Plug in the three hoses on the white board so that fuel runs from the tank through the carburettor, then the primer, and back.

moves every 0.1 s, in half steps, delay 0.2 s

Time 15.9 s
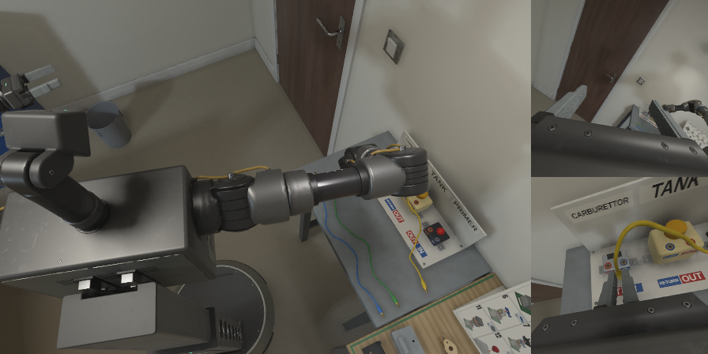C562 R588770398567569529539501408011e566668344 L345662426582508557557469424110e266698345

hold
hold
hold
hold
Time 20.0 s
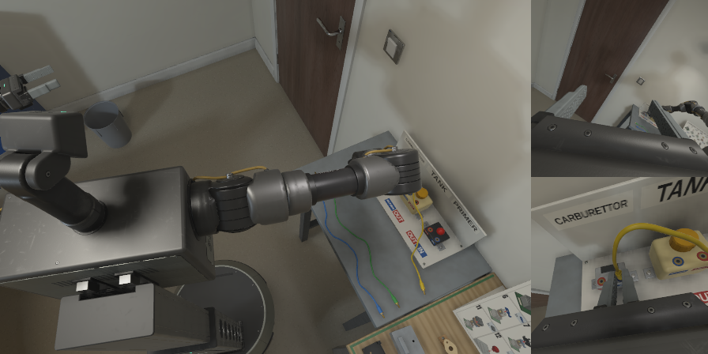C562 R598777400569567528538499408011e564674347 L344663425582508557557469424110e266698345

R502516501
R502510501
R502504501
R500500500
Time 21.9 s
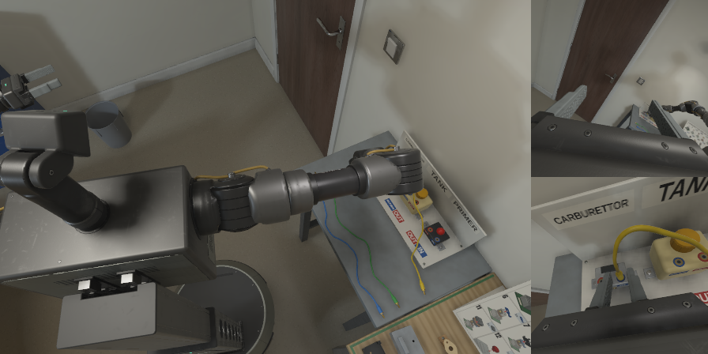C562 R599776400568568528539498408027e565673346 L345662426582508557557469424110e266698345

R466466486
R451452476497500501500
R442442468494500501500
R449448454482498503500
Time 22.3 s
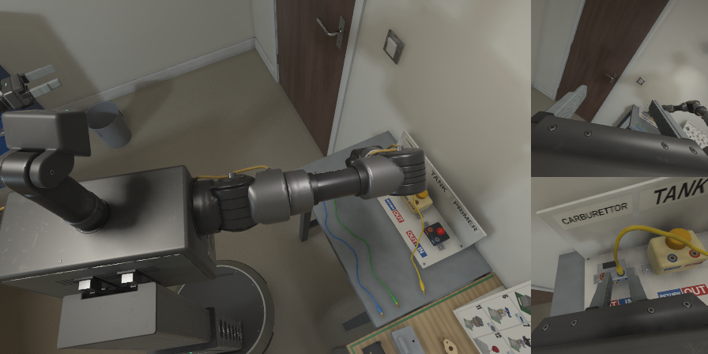C562 R594772398568568527539498408027e565670345 L345662426582508557557469424110e266698345

R465460436464494505500
R488476410443488512500
R508490385428482521500
R522500367425474529500
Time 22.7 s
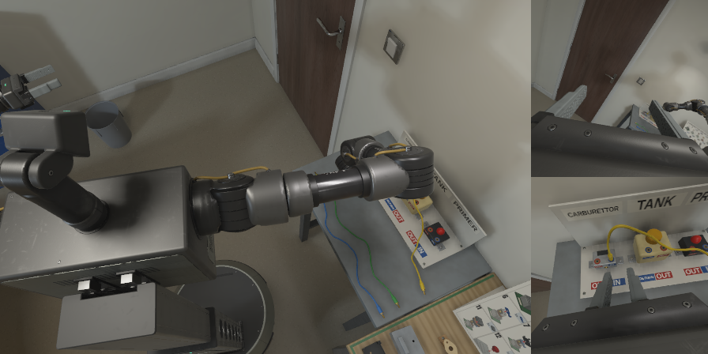C562 R585763388565574518542484411027e567664341 L344662426582508557557469424110e266698345

R526502356428470535500
R528502350436466538500e502448447
R526502353443464538500
R527504354447460535500
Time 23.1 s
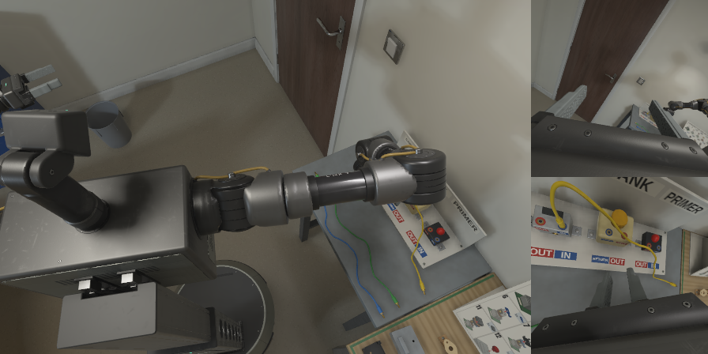C562 R589762362549586489563456436027e567655334 L345662426582508557557469424110e266698345

R527504359450460535500
R529506360447462535500
R530508365446464537500
R531518378448468541500
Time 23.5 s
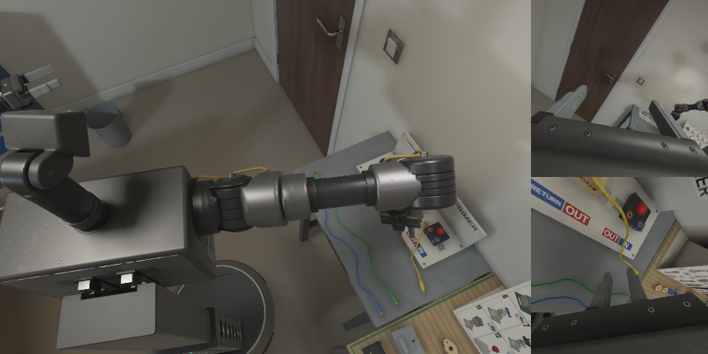C562 R594763333533589468586458473027e567647327 L345662426582508557557469424110e266698345

R535530392452472543500
R534544420460478541500
R534554446469486535500
R529556469479490527500
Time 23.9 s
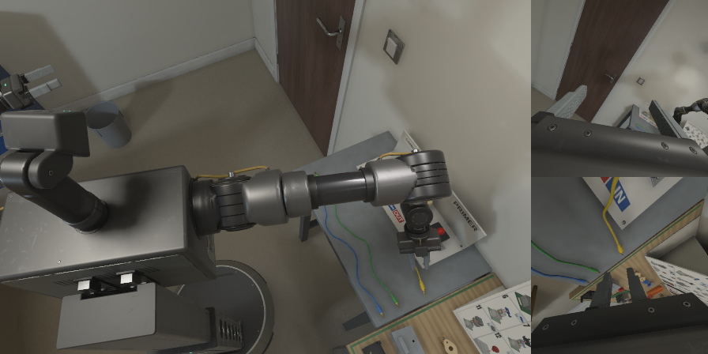C562 R601768309518581444598480504027e568653332 L344662426582508557557469424110e266698345

R522552488487494518500
R514538497494496510500
R506524501
R504510500
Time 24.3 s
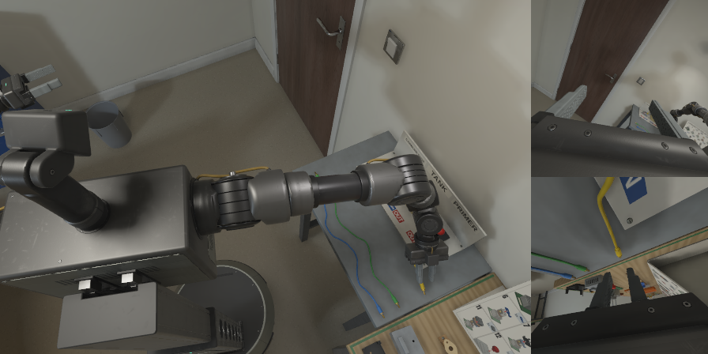C562 R606778303508575434599499511027e566673340 L345662426582508557557469424110e266698345

R502504501500500500500
hold
hold
hold
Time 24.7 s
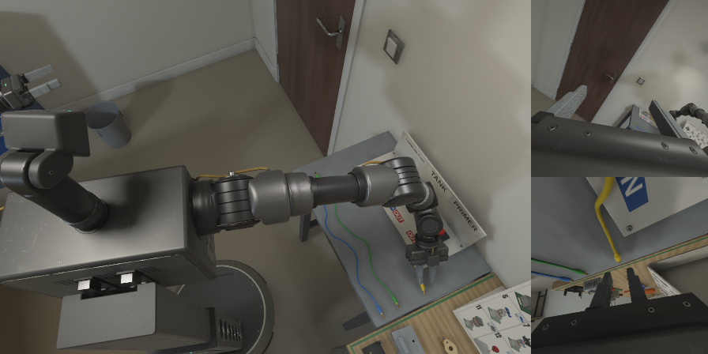C562 R607780303508574434599500512027e565678342 L345662426582508557557469424110e266698345

hold
R501502498
R500508496
R501522491
R503534488500498500500
R503540488
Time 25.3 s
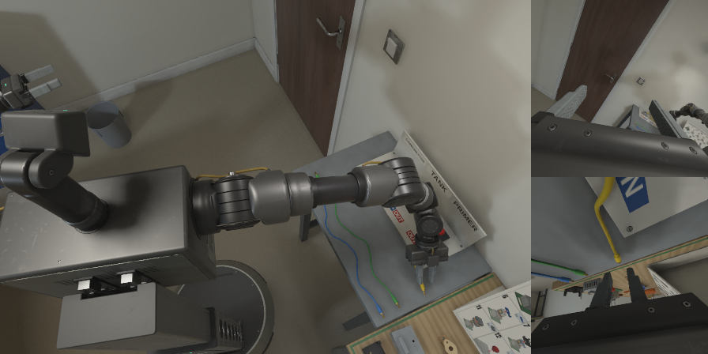C562 R607781303508574434599500512027e564679342 L345662426582508557557469424110e266698345

R501540494
R501530498
R500516500500500500474
hold
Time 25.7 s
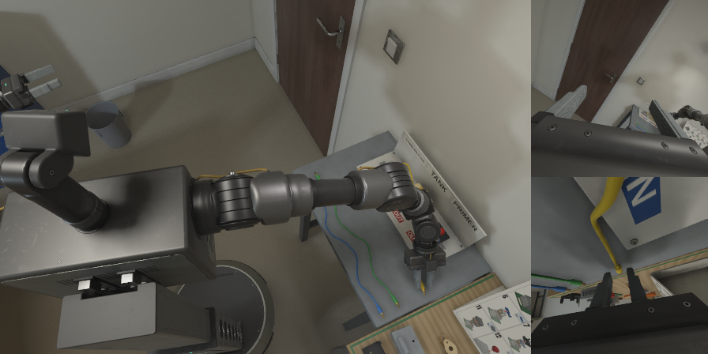C562 R607788301508574434599500512027e562687342 L345662426582508557557469424110e266698345

hold
hold
R500502500500500500500
hold
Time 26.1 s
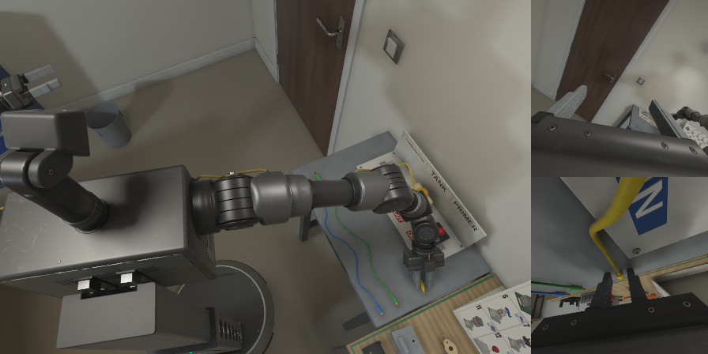C562 R608790301508574434599500512027e561690343 L344663426582508557557469424110e266698345

hold
hold
hold
R499498497
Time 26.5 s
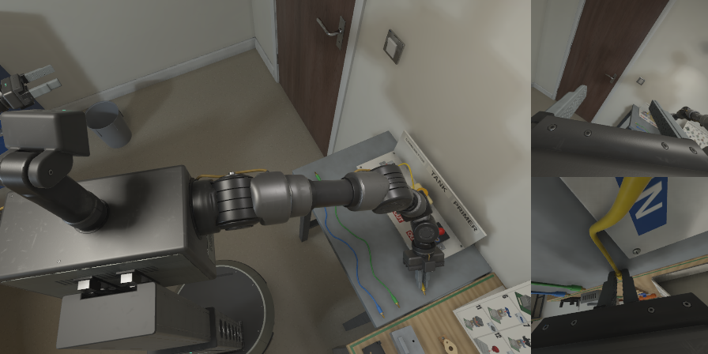C562 R608790301508574433599500512011e561690343 L344663426582508557557469424110e266698345

R499492497
R501476498502500497500
R501458503505504492500
R501438513515508479500
R499428528526516467500
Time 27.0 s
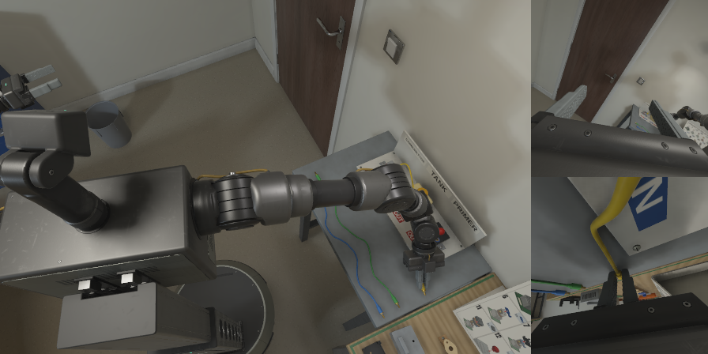C562 R607789301509574434599499513011e562687342 L345662426582508557557469424110e266698345

R498424553541526453500
R496436575553534449500e509372451
R496452597560542450500e502402452
R494470607561548456500
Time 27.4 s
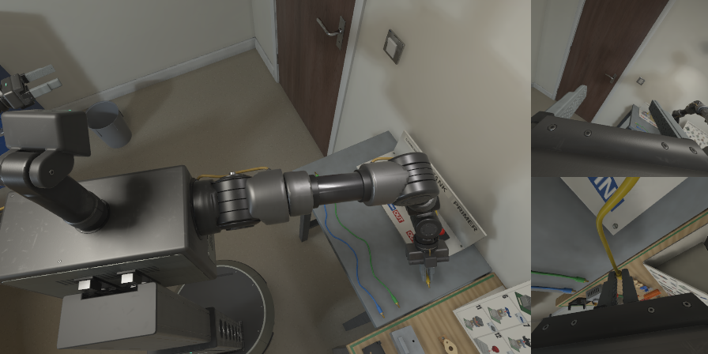C562 R608775306520581445597477500011e567663337 L345662426582508557557469424110e266698345

R495482613559550459500
R494490612558550461500
R491492612560548457500
R489490611561546456500
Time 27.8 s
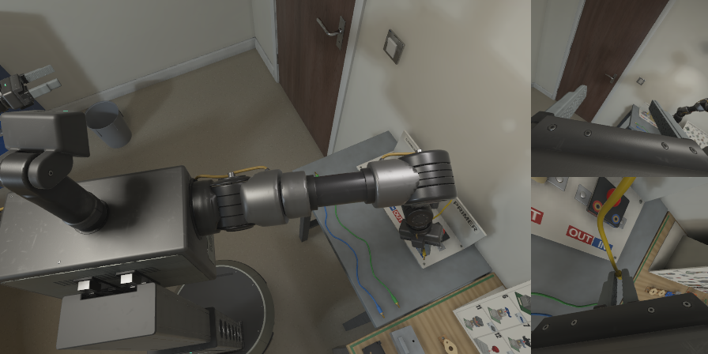C562 R607768327535589472579455458011e567648329 L344662426582508557557469424110e266698345

R486490602564540458500
R486492598567534464500
R487496584563526471500
R490498572556518478500
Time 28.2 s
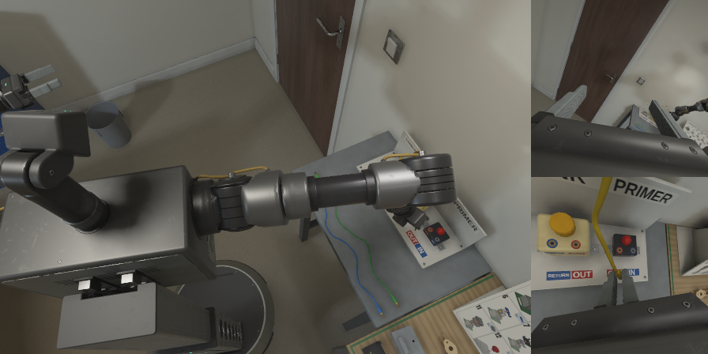C562 R605766349556583494546463419011e567649328 L345662426582508557557469424110e266698345

R492498554545510485500
R493500541530506493500
R496500526518502497500
R498500518
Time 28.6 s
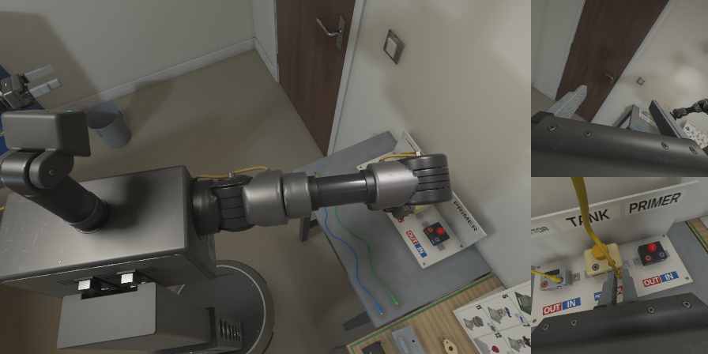C562 R603765364569571516530492405011e568653331 L345662426582508557557469424110e266698345

R499500509503500499500
hold
hold
hold
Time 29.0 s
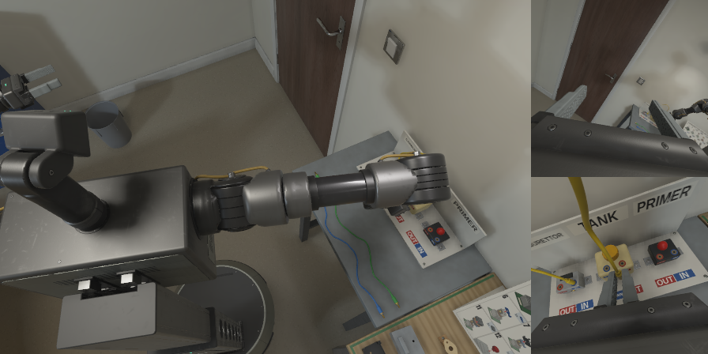C562 R602765368570568520528500404011e568654331 L345662426582508557557469424110e266698345

hold
hold
hold
hold
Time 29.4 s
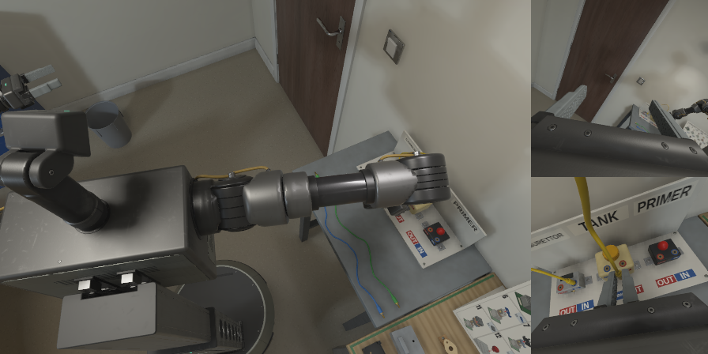C562 R602765368570568520528500404011e568654331 L345662426582508557557469424110e266698345

hold
hold
R503500499
R509500501
R522502502
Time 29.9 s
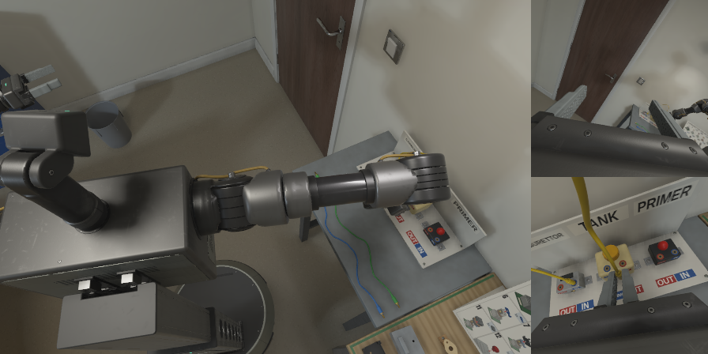C562 R602765368570568520528500404011e568654331 L345662426582508557557469424110e266698345

R533504504502500501500
R539506506
R537506504502500501500
R527504503
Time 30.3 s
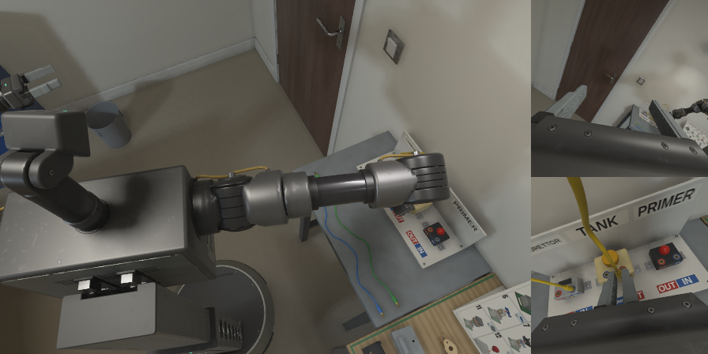C562 R607766368570569521528500404011e568655332 L345662426582508557557469424110e266698345

R516502501
R507506500
R501510498
R500516500
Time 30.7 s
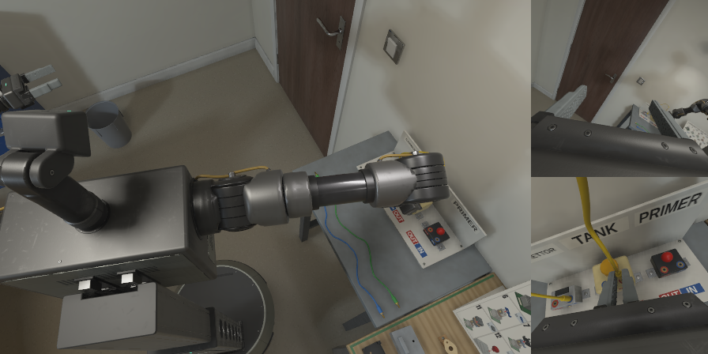C562 R612767369569569521528501404011e568656332 L345662426582508557557469424110e266698345

R500518500
R500516500
R500514500
hold
